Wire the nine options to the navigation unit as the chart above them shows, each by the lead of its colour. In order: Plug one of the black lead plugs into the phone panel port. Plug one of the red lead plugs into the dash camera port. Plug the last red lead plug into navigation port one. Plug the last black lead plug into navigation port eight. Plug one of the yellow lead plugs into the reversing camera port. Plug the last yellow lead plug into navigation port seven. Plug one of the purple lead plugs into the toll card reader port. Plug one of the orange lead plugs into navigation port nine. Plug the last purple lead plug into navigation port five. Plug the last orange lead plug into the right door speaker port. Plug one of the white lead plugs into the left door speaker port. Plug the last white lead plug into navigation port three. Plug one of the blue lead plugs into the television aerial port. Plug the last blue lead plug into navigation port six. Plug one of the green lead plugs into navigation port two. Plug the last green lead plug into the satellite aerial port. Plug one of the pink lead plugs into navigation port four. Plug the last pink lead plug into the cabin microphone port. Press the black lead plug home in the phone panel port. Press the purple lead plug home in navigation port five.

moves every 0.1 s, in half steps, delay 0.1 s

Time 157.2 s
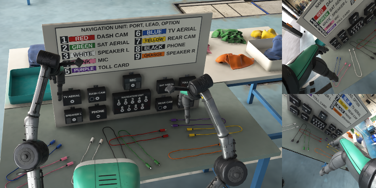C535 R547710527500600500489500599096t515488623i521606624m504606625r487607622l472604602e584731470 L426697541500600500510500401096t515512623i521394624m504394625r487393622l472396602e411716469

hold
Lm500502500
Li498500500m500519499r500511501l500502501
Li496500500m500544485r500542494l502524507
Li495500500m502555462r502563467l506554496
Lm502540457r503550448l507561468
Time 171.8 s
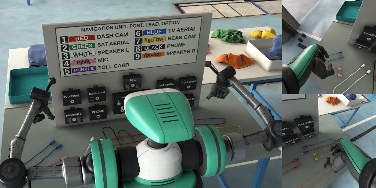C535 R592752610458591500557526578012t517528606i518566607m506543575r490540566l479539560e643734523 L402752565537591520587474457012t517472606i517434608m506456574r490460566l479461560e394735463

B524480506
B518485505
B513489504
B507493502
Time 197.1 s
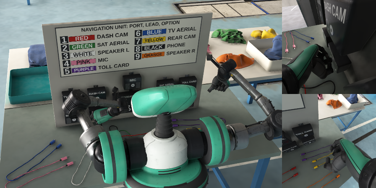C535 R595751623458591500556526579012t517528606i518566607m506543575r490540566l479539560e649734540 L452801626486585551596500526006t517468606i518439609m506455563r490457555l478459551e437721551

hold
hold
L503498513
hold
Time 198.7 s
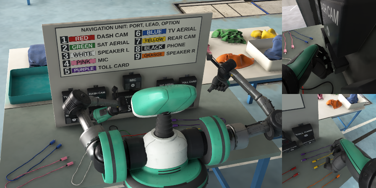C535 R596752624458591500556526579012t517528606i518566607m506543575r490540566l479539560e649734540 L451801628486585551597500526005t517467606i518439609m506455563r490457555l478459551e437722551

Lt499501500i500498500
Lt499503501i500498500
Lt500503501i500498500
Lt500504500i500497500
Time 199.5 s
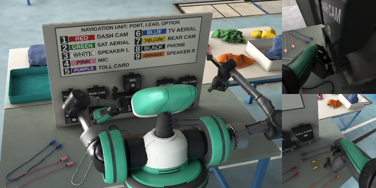C535 R596752624458591500556526579012t517528606i518566607m506543575r490540566l479539560e649734540 L452801627487585551597500526012t517472606i517434609m506455564r490457556l478459551e437721551

L505496479m500500503
L509494463m500501505r500501504l501501504
L507494471t501500500r500500502l500500502
Lm500500504r500500502l500500502
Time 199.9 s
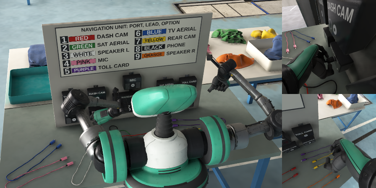C535 R596752624458591500556526579012t517528606i518566607m506543575r490540566l479539560e649734540 L453800623486585551597500526012t517472606i517433608m506456570r490460563l479461557e436720550

Lr500500502
hold
L501498496
L507488473
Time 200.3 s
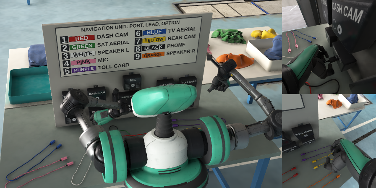C535 R596752624458591500556526579012t517528606i518566607m506543575r490540566l479539560e649734540 L453800622486585551597500526012t517472606i517433608m506456574r490460566l479461559e435720549

L513476450
L519468433500502500500
Re500500502 L525466426498504500500e482464475
L543470437496516499500
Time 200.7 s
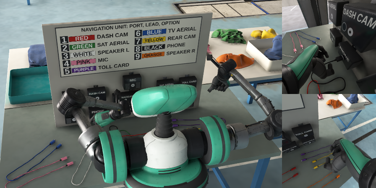C535 R596752624458591500556526579012t517528606i518566607m506543575r490540566l479539560e649734540 L456796613487585551597500525012t518472606i517433608m506456574r490460566l479461559e432716546

L560478458496530499500
L572488485494542499500
L577496507492550500500
L580502516492554500500
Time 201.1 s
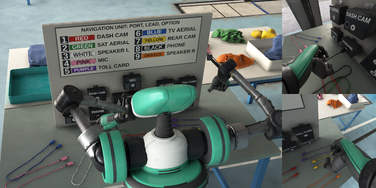C535 R596752624458591500556526579012t517528606i518566607m506543575r490540566l479539560e649734540 L467792603497586551600500506012t518472606i517433608m506456574r490460566l479461559e432711543

L580504518492554500500
L580502518491554502500
L580502518493554502500
L580502518493554502500e522492510
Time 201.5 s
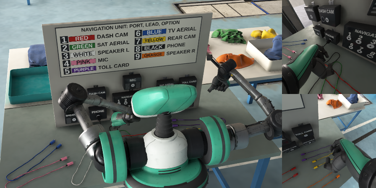C535 R596752624458591500556526579012t517528606i518566607m506543575r490540566l479539560e649734540 L485792607515589542594500467012t518472606i517433608m506456574r490460566l479461559e436710546

L581502521493554502500
L581500523495554503500
L581500521495554503500
L583502521497554505500
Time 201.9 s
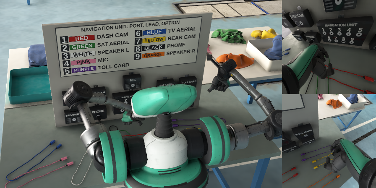C535 R596752624458591500556526579012t517528606i518566607m506543575r490540566l479539560e649734541 L503793611526592530575500434012t518472606i517433608m506456574r490460566l479461559e441709548

L585502522497554505500
L585504524497554505500
L579512522497550505500e523534524
L560540515499536504500e510570527
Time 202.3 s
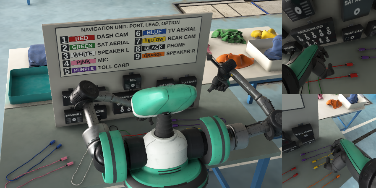C535 R596752624458591500556526579012t517528606i518566607m506543575r490540566l479539560e649734541 L521794615531594515543500410012t518472606i517433608m506456574r490460566l479461559e447711552

L535566509500522502500e502576523
L515568506500510500500e506558516
L504558501e501552511
L500534500
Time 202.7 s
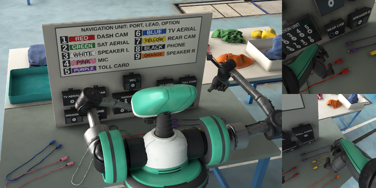C535 R595752624458591500556526579012t517528606i518566607m506543575r490540566l479539560e649734540 L530805617531595508525500403012t518472606i517433608m506456574r490460566l479461559e450724557

hold
hold
hold
hold
hold
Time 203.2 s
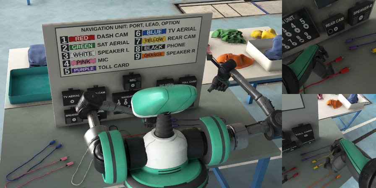C535 R596752624458591500556526579012t517528606i518566607m506543575r490540566l479539560e649734541 L530809617531595508526500403012t518472606i517433608m506456574r490460566l479461559e449728558

L500518502500502500500
L499534506500504500500
L503538505
L510528502
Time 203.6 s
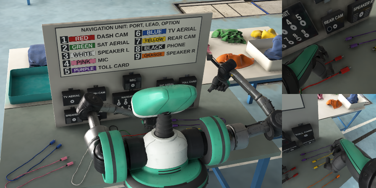C535 R596752624458591500556526579012t517528606i518566607m506543575r490540566l479539560e649734541 L530814618532595507524500403012t518472606i517433608m506456574r490460566l479461559e450730558

L519516505
L523506506
L525502506
L521504505
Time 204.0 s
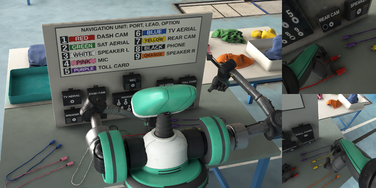C535 R596752624458591500556526579012t517528606i518566607m506543575r490540566l479539560e649734541 L534817619532595507524500403012t518472606i517433608m506456574r490460566l479461559e453733559

L514504501
hold
hold
Lt500498500i500503500
Lt500496500i500505500
